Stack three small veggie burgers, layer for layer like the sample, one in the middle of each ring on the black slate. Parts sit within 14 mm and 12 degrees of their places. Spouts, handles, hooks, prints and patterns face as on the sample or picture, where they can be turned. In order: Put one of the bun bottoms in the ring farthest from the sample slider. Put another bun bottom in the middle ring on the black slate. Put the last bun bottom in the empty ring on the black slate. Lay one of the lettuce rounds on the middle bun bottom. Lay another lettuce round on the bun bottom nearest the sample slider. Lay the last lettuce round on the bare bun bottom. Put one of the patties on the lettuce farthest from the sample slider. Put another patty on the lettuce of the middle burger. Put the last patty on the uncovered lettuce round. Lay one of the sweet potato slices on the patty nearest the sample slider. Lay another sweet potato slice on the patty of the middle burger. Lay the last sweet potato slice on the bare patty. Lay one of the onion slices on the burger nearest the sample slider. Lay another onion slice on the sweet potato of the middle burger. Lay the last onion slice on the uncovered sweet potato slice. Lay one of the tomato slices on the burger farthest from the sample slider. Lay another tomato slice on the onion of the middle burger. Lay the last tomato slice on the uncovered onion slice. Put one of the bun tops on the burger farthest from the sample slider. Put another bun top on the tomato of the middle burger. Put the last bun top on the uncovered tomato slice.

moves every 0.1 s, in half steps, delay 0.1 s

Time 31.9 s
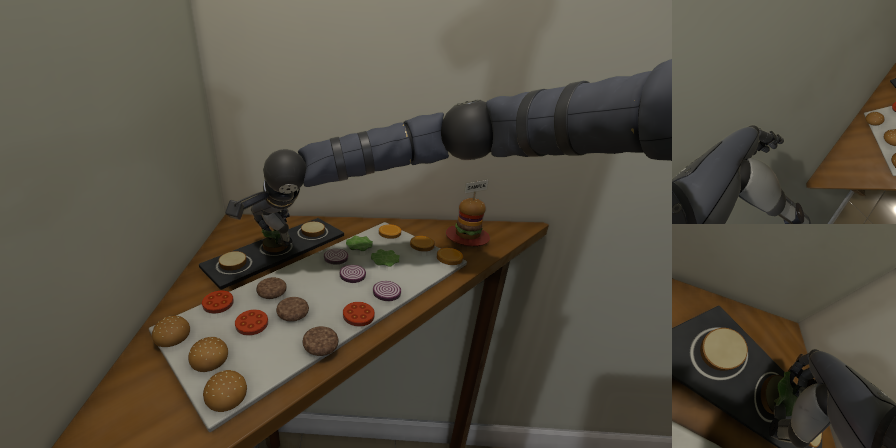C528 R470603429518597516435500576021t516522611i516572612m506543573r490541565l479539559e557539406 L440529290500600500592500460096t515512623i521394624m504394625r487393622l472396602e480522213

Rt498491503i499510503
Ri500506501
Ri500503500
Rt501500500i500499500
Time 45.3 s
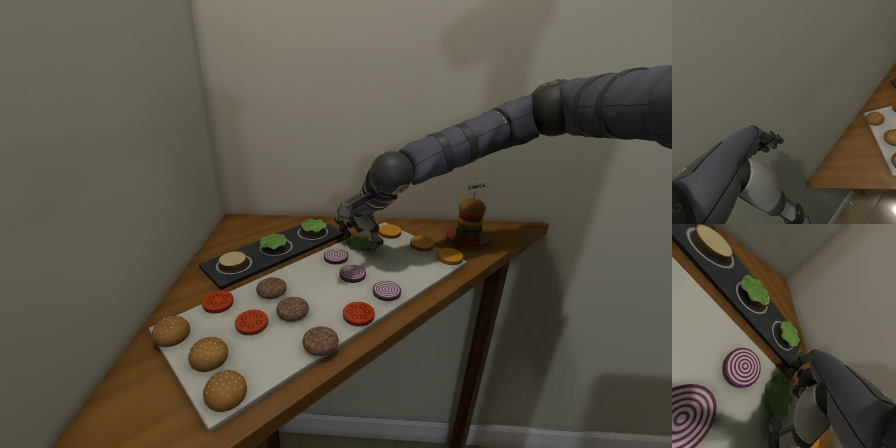C528 R515605430518597516433500574039t514509615i515584616m506543574r490540566l478539560e598534422 L440529290500600500592500460096t515512623i521394624m504394625r487393622l472396602e480522213

R504506502t502508492i501492492
R505510503t502512491i501488492
R504508502498500501500t502511493i502490494
R500504500t499498503i500501502
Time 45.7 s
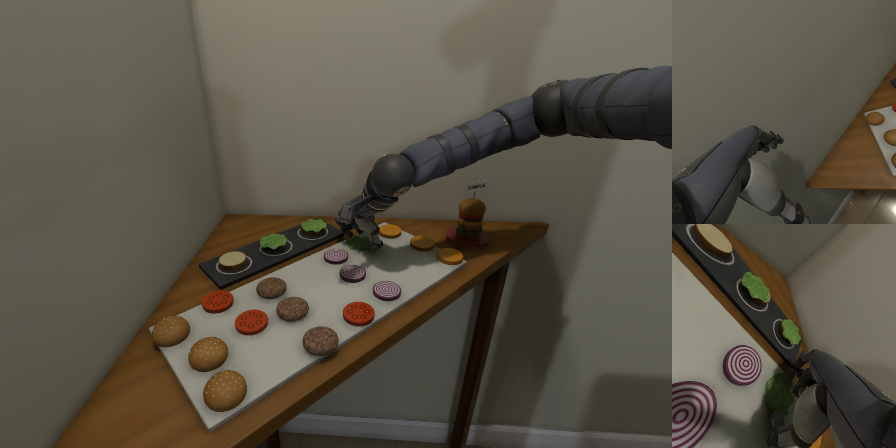C528 R515606430518597516433500574027t516517608i516576609m506543574r490540566l478539560e598534422 L440529290500600500592500460096t515512623i521394624m504394625r487393622l472396602e480522213

Rt500503498i501497498m500500497r500501498l501500498
R500498500r500500497
Rm500500497l501500497
R500500500m500500497r500500497
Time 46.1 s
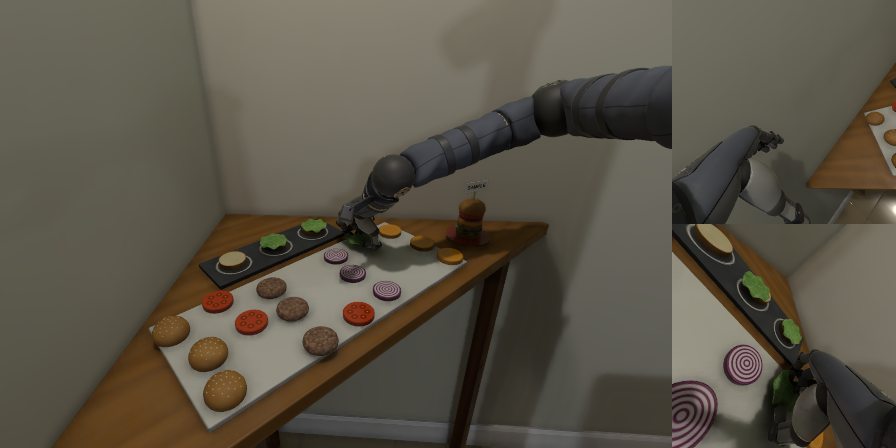C528 R515607430518597515433501574020t516522606i517572607m506543572r490540563l479539558e599534422 L440529290500600500592500460096t515512623i521394624m504394625r487393622l472396602e480522213

R500500500t501502501i500498501m500500503r500500503l500500502
R500498500t501503501i500496501
Rt501504501
Ri500496500
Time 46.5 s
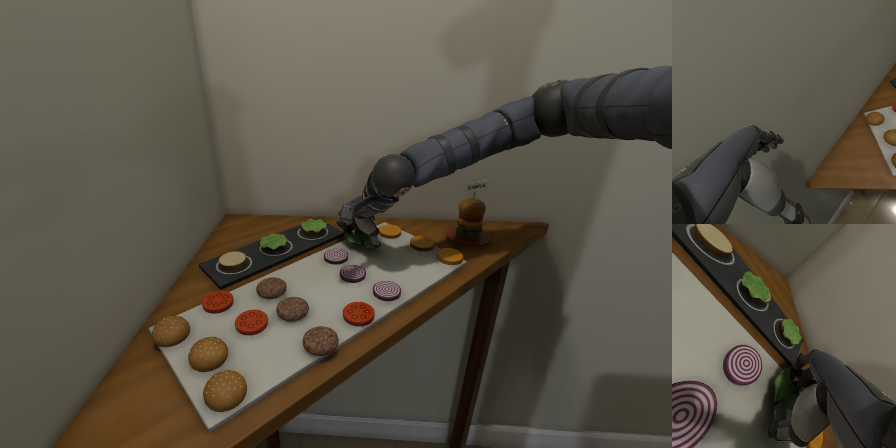C528 R515607430518597515433501574016t517524606i517569607m506543574r490540566l479539559e599534422 L440529290500600500592500460096t515512623i521394624m504394625r487393622l472396602e480522213

Rt500503500
hold
Rt499499499
R500496500t500501500
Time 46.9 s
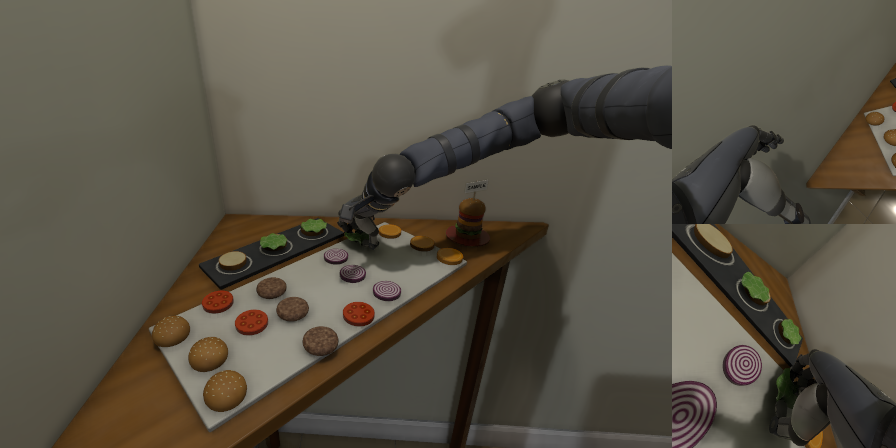C528 R515607430518597515433501574012t517528606i517566608m506543574r490540566l479539559e599534422 L440529290500600500592500460096t515512623i521394624m504394625r487393622l472396602e480522213

R500492500t500500499i500498500m500500499
R497482500t500502499i500497499m500500497r500500497l500500498
R493476498t500501500i500499500m500501500r499500500l500499500
R479470493t500503500i500498499m500500499r500500499l500500499
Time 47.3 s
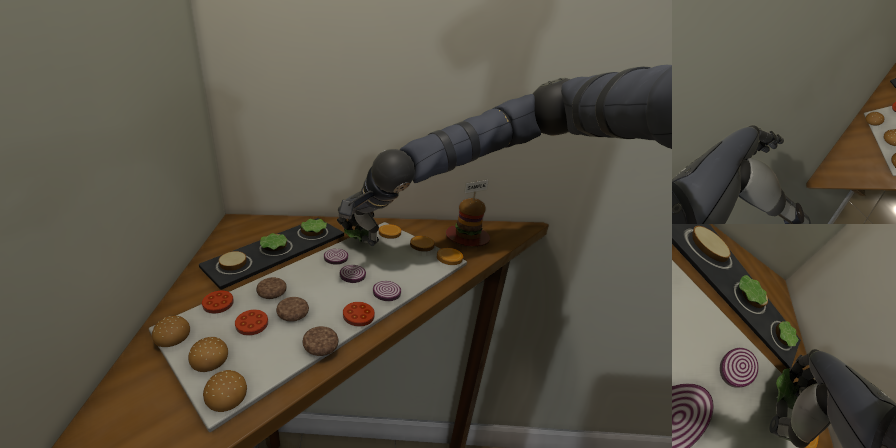C528 R515604430518597516433500574010t517528605i518564607m506543572r490540565l479539558e599534422 L440529290500600500592500460096t515512623i521394624m504394625r487393622l472396602e480522213

R463470489m500500497r500501498l500501498
R439476484r500500497l501500497
R421486478m500500497r500500497l501500498
R408492474502502499500i500501500r500501498l500500499
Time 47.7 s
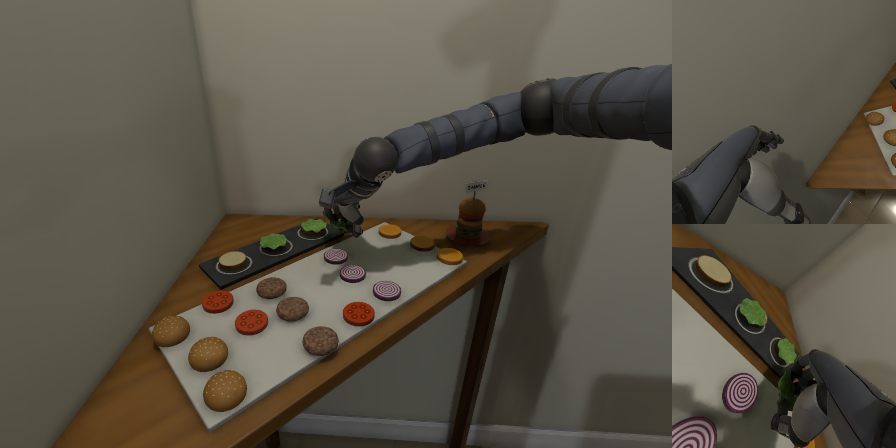C528 R505598427518597515433501574007t517531606i518563607m506543570r490540563l479539556e592534422 L440528290500600500592500460096t515512623i521394624m504394625r487393622l472396602e480522213

R402496473t501499500i500501501m500500501r500501500
R400498474l500500501
R402498473m500500502r500500502
R402496473500502503500i500501500
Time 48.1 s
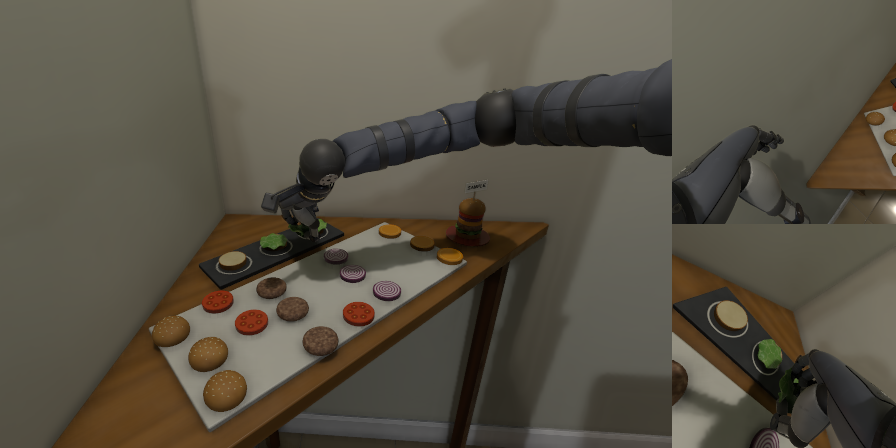C528 R483598422519597515434501575008t518530606i518564607m506543570r490541562l479539556e571536415 L440529290500600500592500460096t515512623i521394624m504394625r487393622l472396602e480522213

R402496473m500500501l500500501
R408500474m500500501r500500501
R415502476m500500501
R429510482m500500501
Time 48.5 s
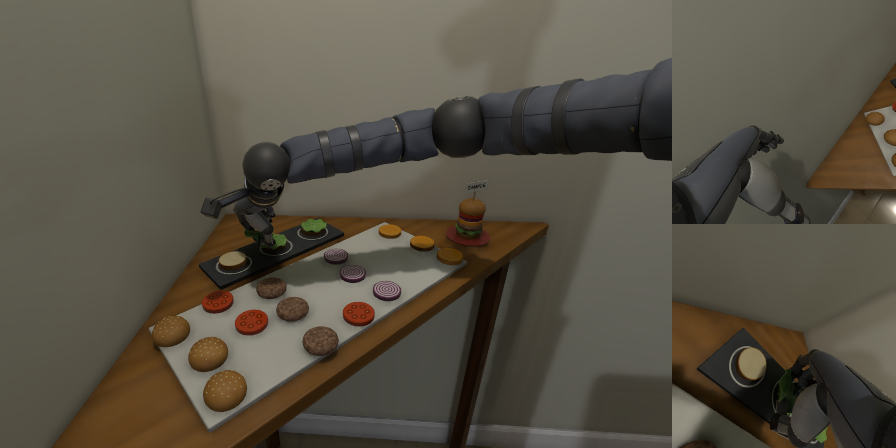C528 R462597416519597515435501576009t518530606i518565607m506543572r490541564l478539557e552537402 L440529290500600500592500460096t515512623i521394624m504394625r487393622l472396602e480522213

R448516485501502502500l501500501
R468520492m500500501r500499501
R485520497
R496518501
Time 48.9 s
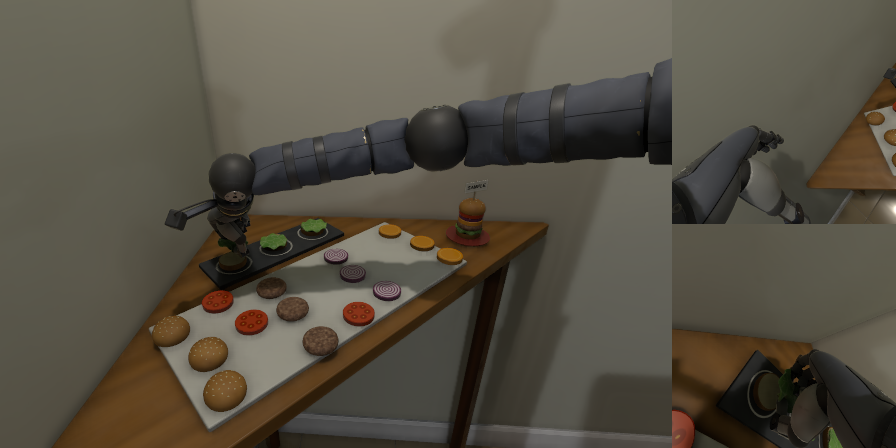C528 R452601413519597515435501576009t518530606i518565607m506543573r490540564l479539558e540538389 L440529290500600500592500460096t515512623i521394624m504394625r487393622l472396602e480522213

R501512502
hold
hold
R500500500
hold
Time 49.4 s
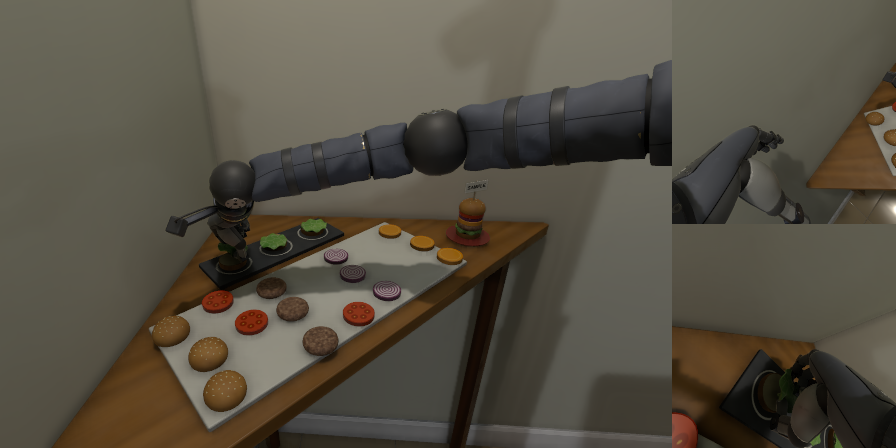C528 R452603413518597515435500576009t518530606i518565607m506543573r490540565l479539558e539539388 L440529290500600500592500460096t515512623i521394624m504394625r487393622l472396602e480522213

R500498500t499499501
R500492500t499495504i499504503
R500484500t498488507i498512507m500500501r500500501l500500501
R500478500t497485507i497517507
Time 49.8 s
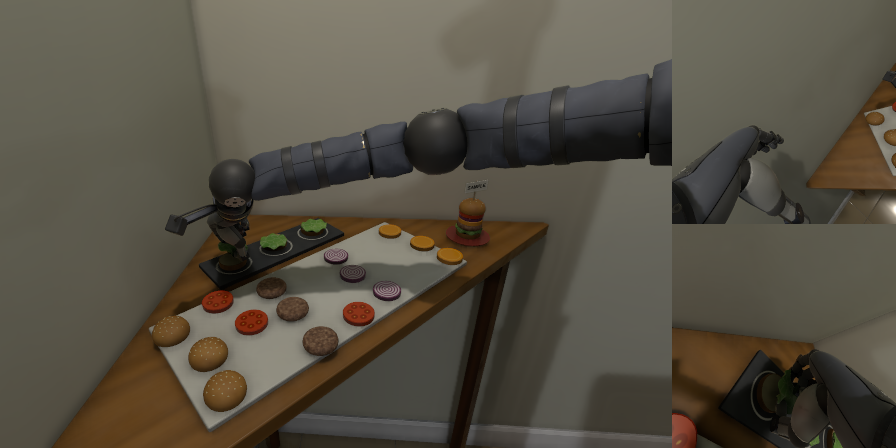C528 R452602413518597515435500576011t517529607i518566608m506543573r490540565l479539558e539539388 L440529290500600500592500460096t515512623i521394624m504394625r487393622l472396602e480522213

R500476500t496486505i498514505m500500501
R501482502t497491503
hold
Rt500498500i500501500
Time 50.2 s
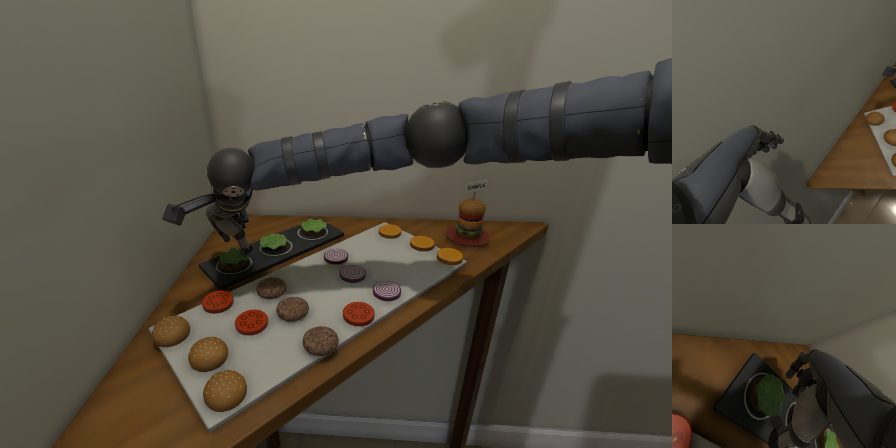C528 R452598413518597515435500576037t513511615i515583616m506543574r490540566l479539559e539537389 L440529290500600500592500460096t515512623i521394624m504394625r487393622l472396602e480522213

Rt502499500
hold
Rt501500500
hold
R500494500
R500488500
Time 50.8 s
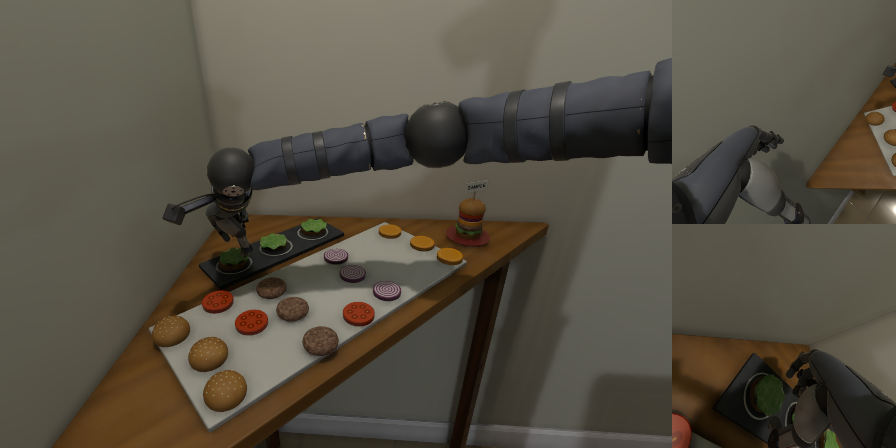C528 R452598413518597515435500576038t515510615i515584616m506543574r490540566l479539559e539537389 L440529290500600500592500460096t515512623i521394624m504394625r487393622l472396602e480522213

R500490500
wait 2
Rt500499500i500501501m500500501
Rt501495505i502506506m499501512
Rt503488508i504514508m498511532
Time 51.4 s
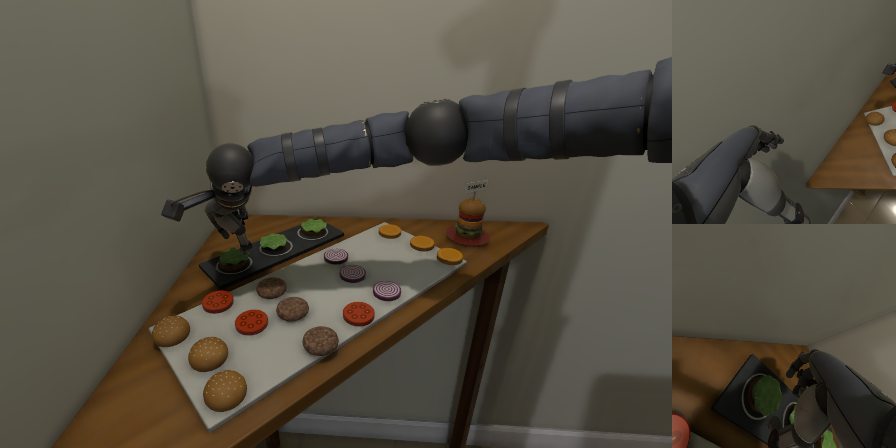C528 R452596413518597515435500576039t515510615i515584616m506543574r490540566l479539559e539536390 L440529290500600500592500460096t515512623i521394624m504394625r487393622l472396602e480522213

Rt500482507i505515507m499540546
Rt498485503i506511503m501559536
Rt500491501i505504501m502544517
Rt500496500i504504499m502525502
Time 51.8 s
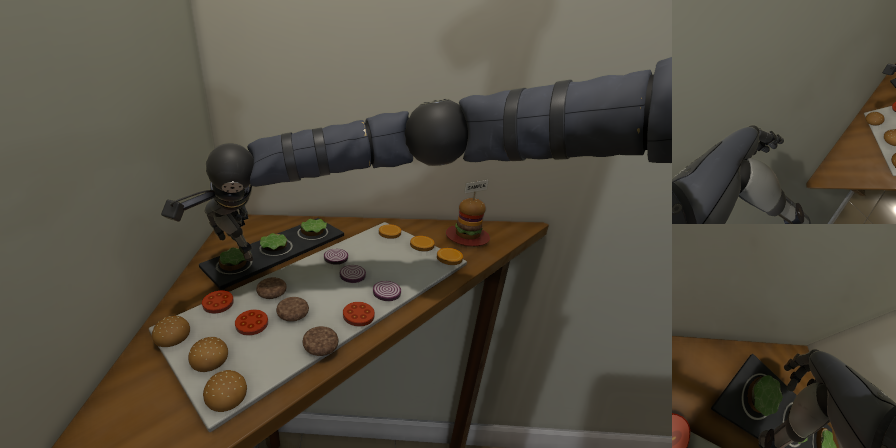C528 R452596413518597515435500576083t516492623i520602625m505579623r490540566l479539559e539536390 L440529290500600500592500460096t515512623i521394624m504394625r487393622l472396602e480522213

Rt500498500m500511500
hold
Rt499501500i500498501m500498500
R505498493500496500500t500504501i500491501
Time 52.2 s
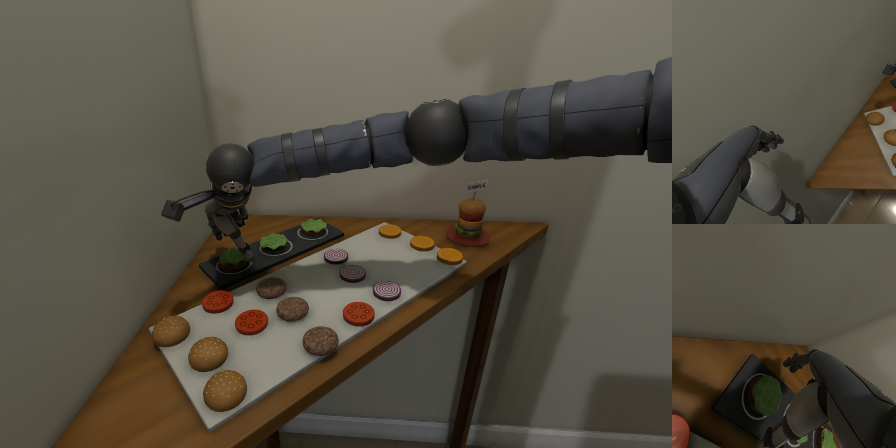C528 R452596413518597515435500576096t516488623i524606624m506606625r490540566l479539559e539536390 L440529290500600500592500460096t515512623i521394624m504394625r487393622l472396602e480522213

R513498487498492501500t500509501m500495500
R521498478494486505500m500495500
R530496471491480507500t500503501i500501500m500499500
R540494461489476509500t500504500i500498500m500497500r500500499l500500499
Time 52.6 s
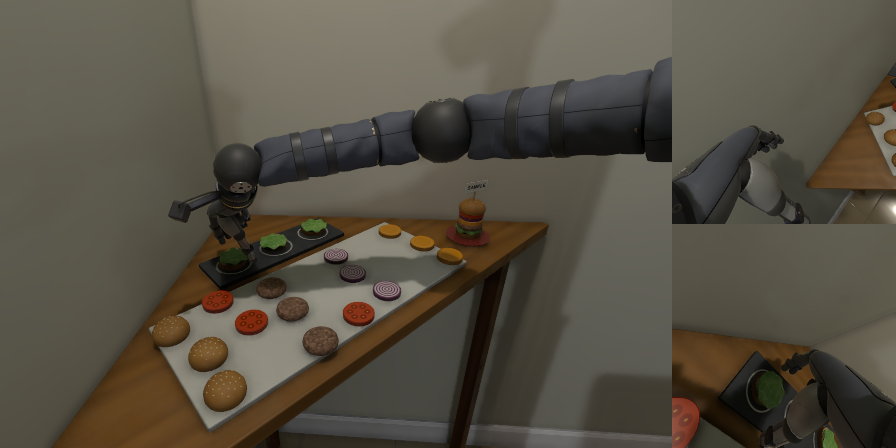C528 R454596410516598514431501572087t515496624i524597625m506600625r490540566l479539559e544536395 L440529290500600500592500460096t515512623i521394624m504394625r487393622l472396602e480522213

R547494453488472507500t500501500i500499500m500497500r499500500l500500501
R549494449486470508500l500500501
R547494447486468508500r500500501
R544496452486470508500
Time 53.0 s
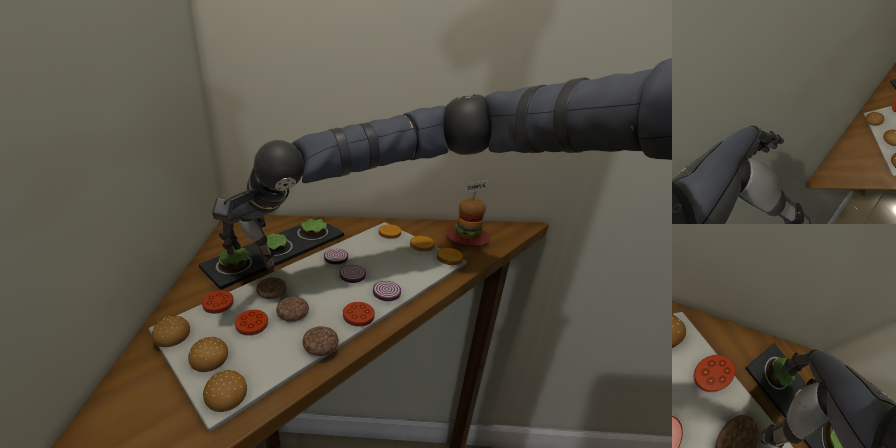C528 R463595400507599508417501556083t515498625i524596625m506597625r490540566l479539560e557537407 L440529290500600500592500460096t515512623i521394624m504394625r487393622l472396602e480522213

R539500459488474507500
R529504469492482506500
R516508482495490504500
R508508491496494501500
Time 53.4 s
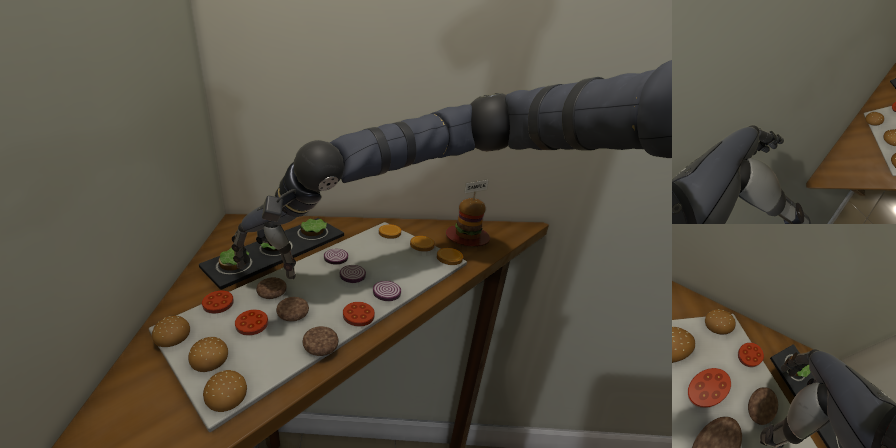C528 R471595391500600502408499539083t515498625i524596625m506596625r490540566l479539560e568538413 L440529290500600500592500460096t515512623i521394624m504394625r487393622l472396602e480522213

hold
hold
hold
hold
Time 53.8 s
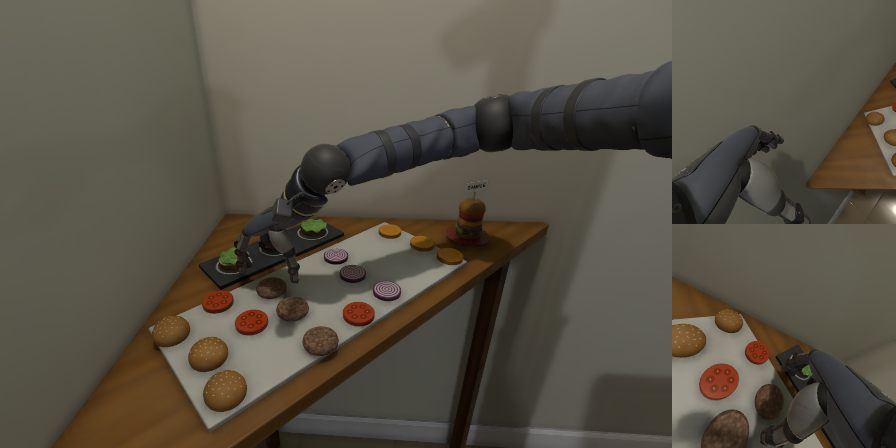C528 R472596390499600500407499537083t515498625i524596625m506596625r490540566l479539560e570538414 L440529290500600500592500460096t515512623i521394624m504394625r487393622l472396602e480522213

R498522501502500499500t500505500i500493500m500494500
R498544501t500512500i500487500m500488500
R499540498i500488500m500488500
R500522500501500502500t499511500i500488500m500488500
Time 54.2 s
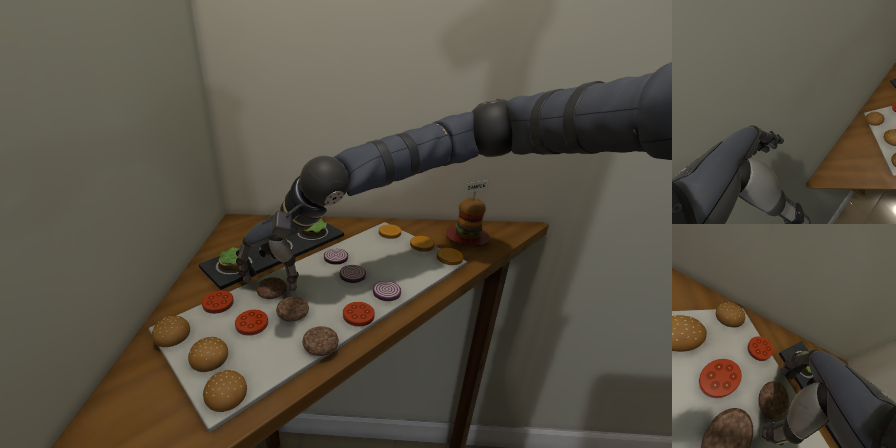C528 R472602390500600500407500537066t516505625i524586625m506588625r490540566l479539560e569540413 L440529290500600500592500460096t515512623i521394624m504394625r487393622l472396602e480522213

Rt499510500i500488500m500488500
Rt500510500i500488500m500488500
Rt500499500i500496500m500489500
Rt501502500i499500500m500501500r500500499l500500499
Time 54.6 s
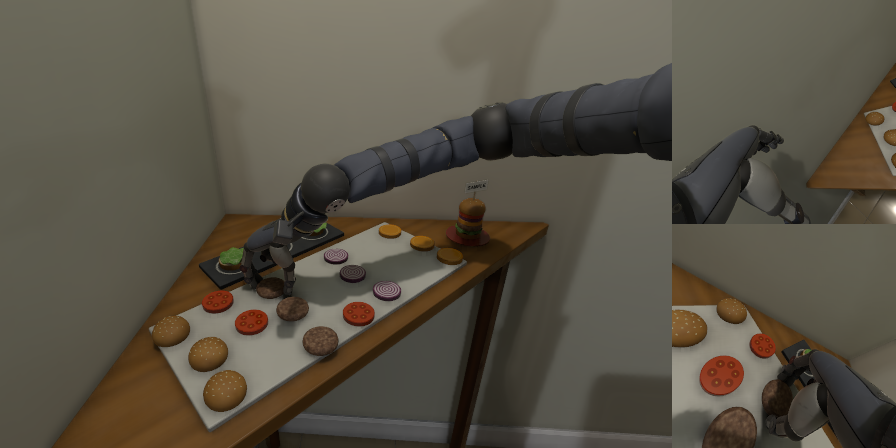C528 R472603390499600501407499537047t515512625i524575626m506575626r490540566l479539560e569542412 L440529290500600500592500460096t515512623i521394624m504394625r487393622l472396602e480522213

Rm500503499r500500497l500500497
hold
Rt500506499i500497499m500498499r500500497l501500497
Rt500504500r500501498
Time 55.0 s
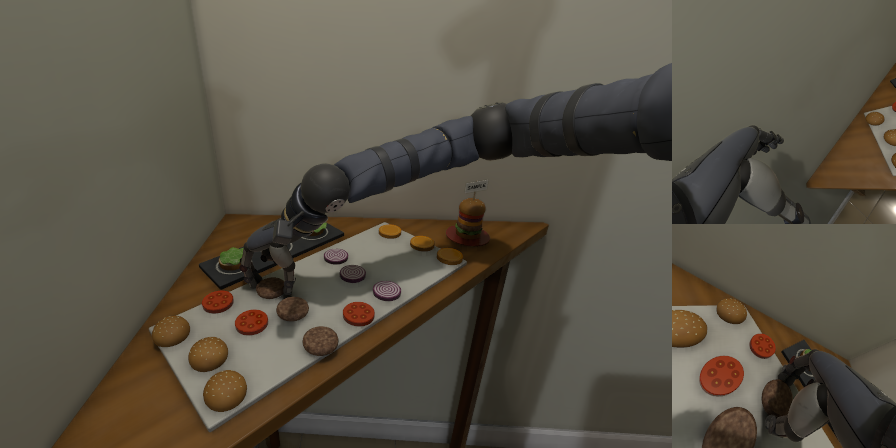C528 R472603390499600501407499537049t515512625i523577626m506577625r490540563l478539557e569542412 L440529290500600500592500460096t515512623i521394624m504394625r487393622l472396602e480522213

hold
R500492500t500504500i500497500l500501499
R498484501m500499500
R487472510
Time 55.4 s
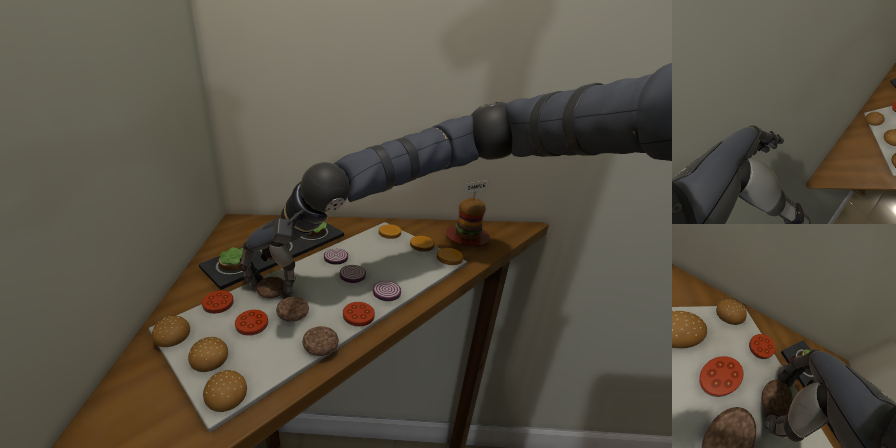C528 R472602390499600501407499537048t515512625i524576625m506576625r490541562l479540556e569541412 L440529290500600500592500460096t515512623i521394624m504394625r487393622l472396602e480522213

R477466523
R461470538
R447476552
R439480561
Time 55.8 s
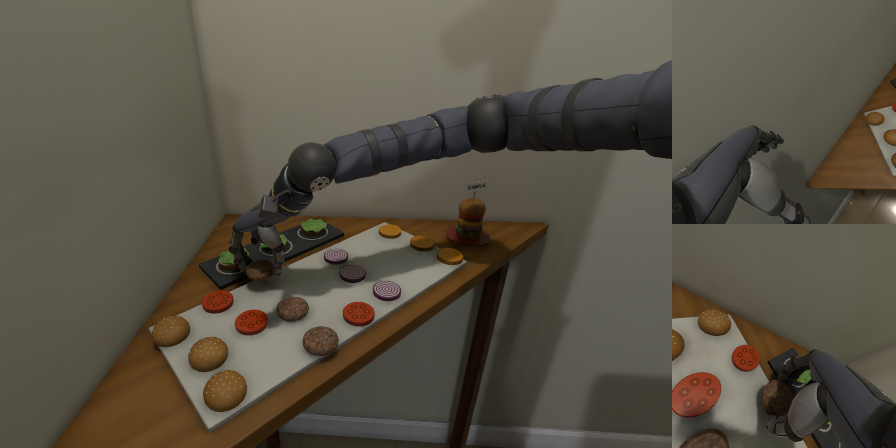C528 R466596396499600501407499537048t515513625i524576625m506576625r490541562l479540555e566538412 L440529290500600500592500460096t515512623i521394624m504394625r487393622l472396602e480522213

R437486563
R444496555
R454502544
R472512530
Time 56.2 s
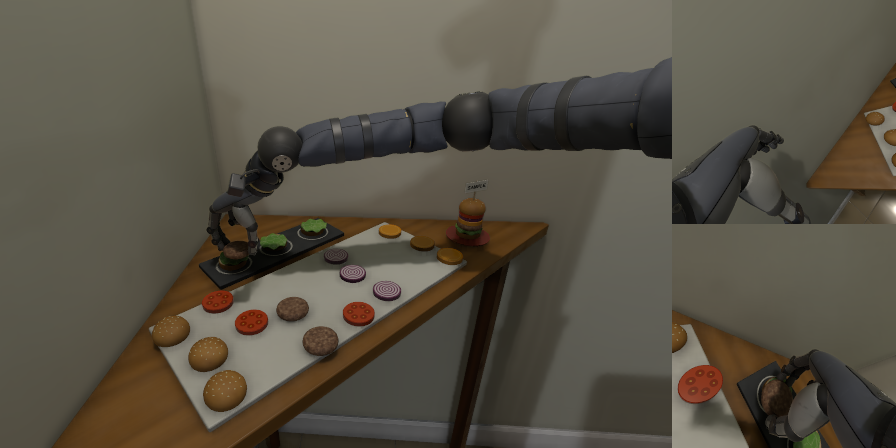C528 R453594409500600500407500537048t515513625i524576625m506576625r490541562l479540555e557536407 L440529290500600500592500460096t515512623i521394624m504394625r487393622l472396602e480522213

R488518514
hold
R500504500
R500500500
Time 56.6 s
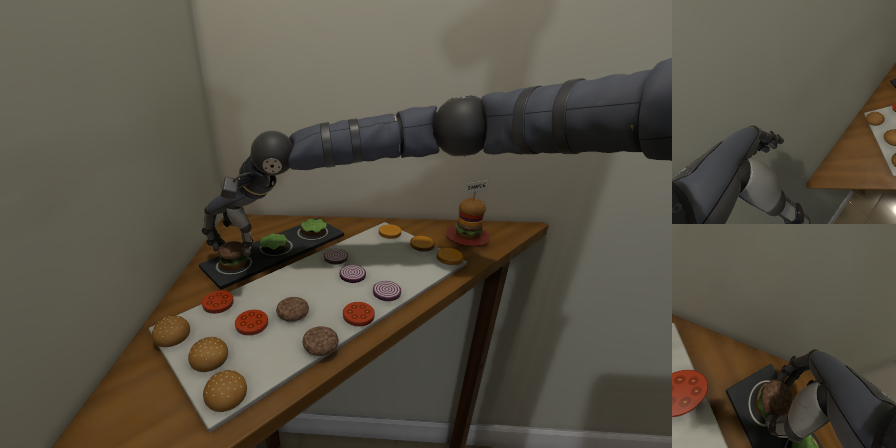C528 R450596412499600501407499537048t515513625i524576625m506576625r490541562l479540555e553537403 L440529290500600500592500460096t515512623i521394624m504394625r487393622l472396602e480522213

hold
R500500500t500503500i500498500
R500504500t500501500i500499500m500499500
R500508500t500499500i500501500m500501500
R500506500t500498500i500502500m500502500
R500500500t500497500i500504500m500504500
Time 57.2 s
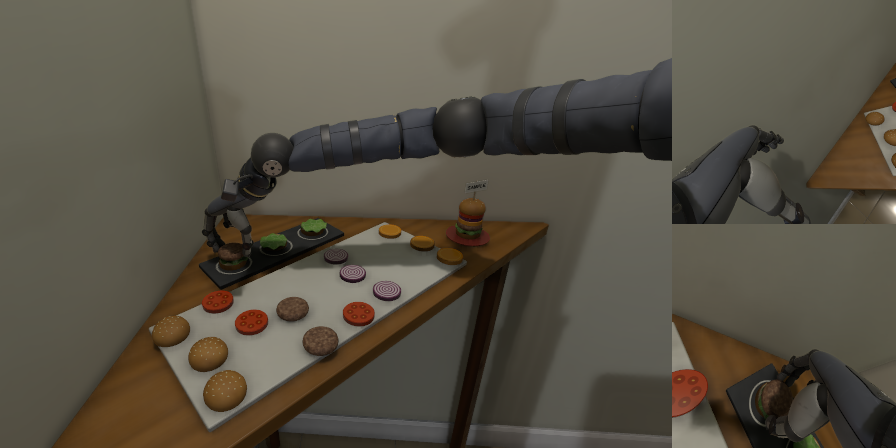C528 R450597412499600501407499537048t515512625i524576626m506576625r490541562l479540555e553537403 L440529290500600500592500460096t515512623i521394624m504394625r487393622l472396602e480522213

R502492499t500495500i500505500m500505500
R505482496t500489500i500514500m500513500r500500502l500500502
R514474486500502500500t500487500i500517500m500517500
R528470470500504500500t500491500
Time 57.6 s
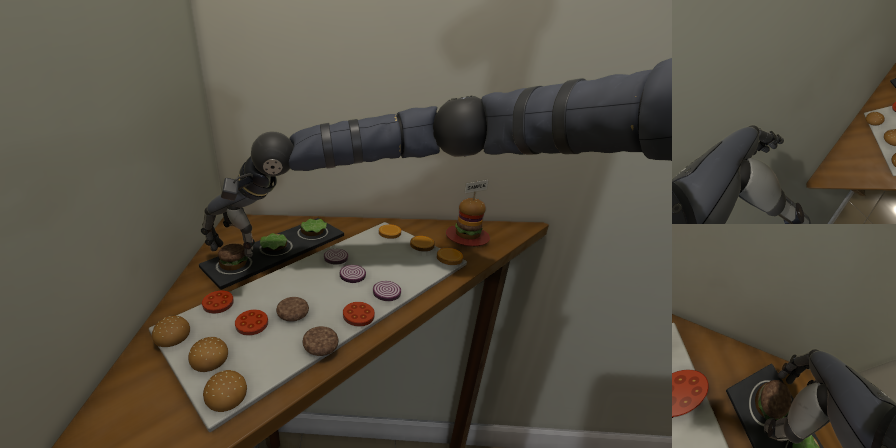C528 R450597412499600501407499537058t515508625i524581626m506581625r490541562l479540556e553537404 L440529290500600500592500460096t515512623i521394624m504394625r487393622l472396602e480522213

R546480451500506500500r500500502l500500502
R559492436499506498500
R567502427499508498500
R568506425499508498500r500499501l500499501
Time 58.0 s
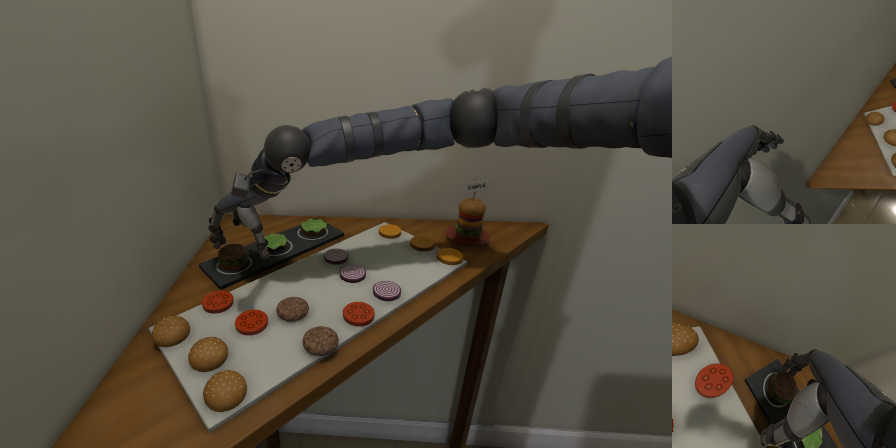C528 R459592402499600501409499541084t515497625i524596626m506596625r490541565l478540559e561535410 L440529290500600500592500460096t515512623i521394624m504394625r487393622l472396602e480522213

R570510424499508498500
R568508425500508500500
R563510432499508498500
R552510443499506498500
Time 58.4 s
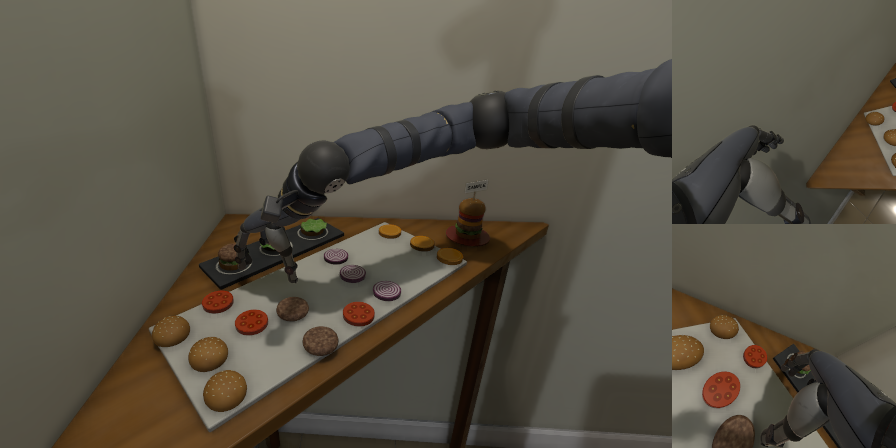C528 R472593387499600501411499546084t515497625i524597626m506596625r490540566l478539560e568537413 L440529290500600500592500460096t515512623i521394624m504394625r487393622l472396602e480522213

R535514460500504497500
R521514475e502516496
R510508490
R503504498
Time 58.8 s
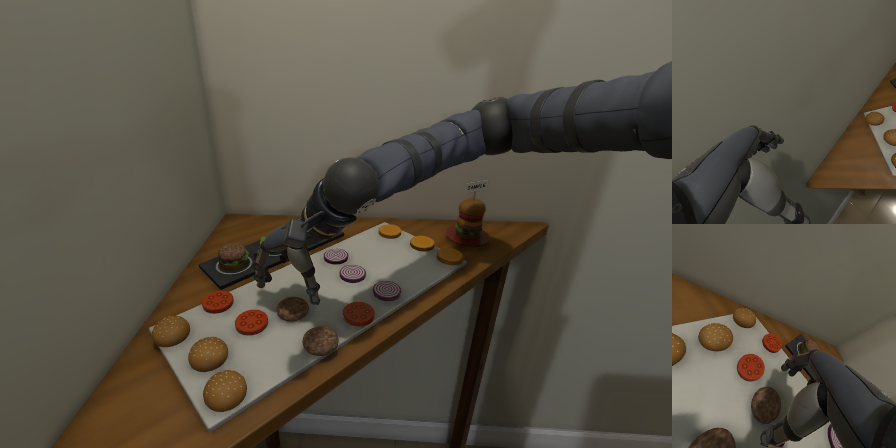C528 R483595376499600501413499549084t515497625i524597626m506596625r490540566l478539560e569540413 L440529290500600500592500460096t515512623i521394624m504394625r487393622l472396602e480522213

R500500500
hold
R500502500t500502500i500497500m500496500
R499522498498500501500t500510500i500489500m500488500
R500540497i500489500m500488500
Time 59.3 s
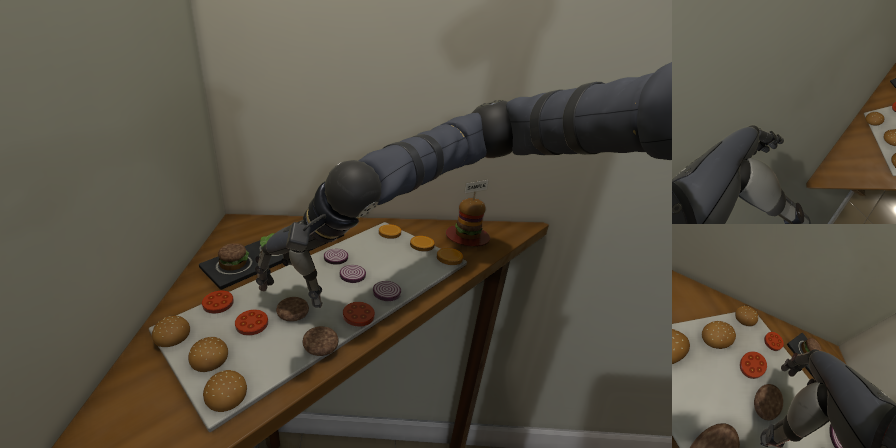C528 R483596376500600501413499549083t515497625i524596626m506596625r490540566l478539560e569541413 L440529290500600500592500460096t515512623i521394624m504394625r487393622l472396602e480522213

R502534499t500509499i500490500m500488500
R500520500t500508499i500489500m500488500
R500508500t500509500i500489500m500488500
Rt500511500i500488500m500488500
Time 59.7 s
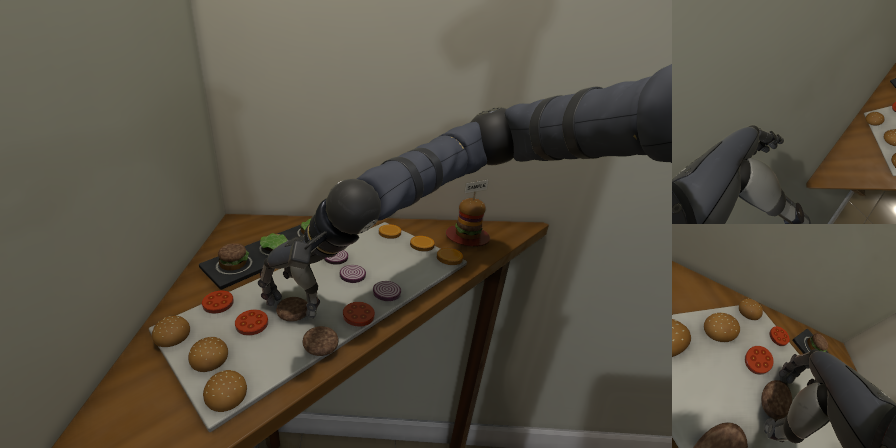C528 R483602376499600500413499549059t515508625i524584626m506582625r490540566l478539560e570544412 L440529290500600500592500460096t515512623i521394624m504394625r487393622l472396602e480522213

Rt501500500i500499500m500500499
Rt500502500m500500499r500501499l501500499
Rr500501498l501500498
Rt500505500i499497500m500497500r500500497l501500497
Rm500496500r500500497
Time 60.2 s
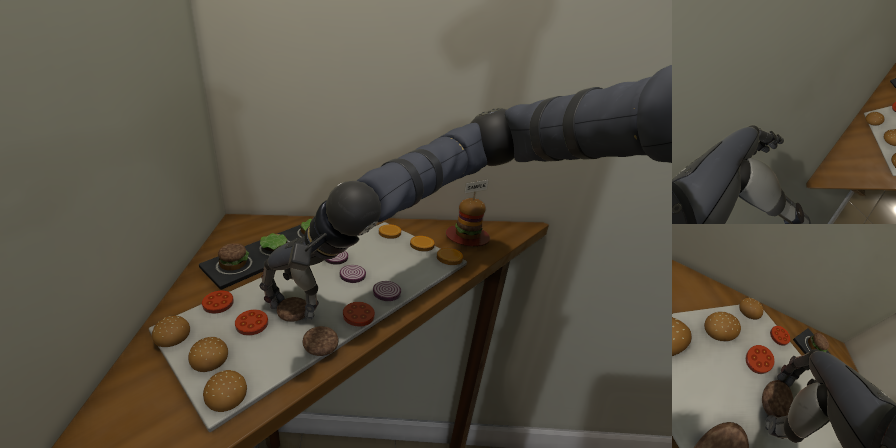C528 R483603376499600500413499549049t515512625i524576626m506576625r490541565l479539559e570544412 L440529290500600500592500460096t515512623i521394624m504394625r487393622l472396602e480522213

Ri500497499l500501498
hold
R500492500
R500484503
